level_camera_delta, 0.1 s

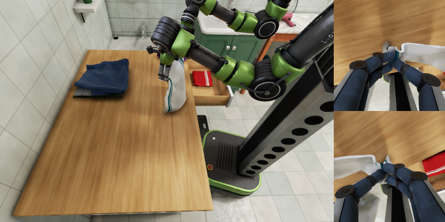R 79 487 765, -12 99 0, 37 4 93, 0, tips 0 -17 144, 12 -2 145, -12 -1 144. L 8 485 571, -9 100 0, 31 2 95, 0, tips 0 13 144, 12 -1 146, -12 -1 146. Base. Camera 1564, 3 78 62, 100 -3 0

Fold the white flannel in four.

R511482497501490503500t500520491i500486492m500488493 L529482492501489502501t500479489i500515492m500518490 B500500500
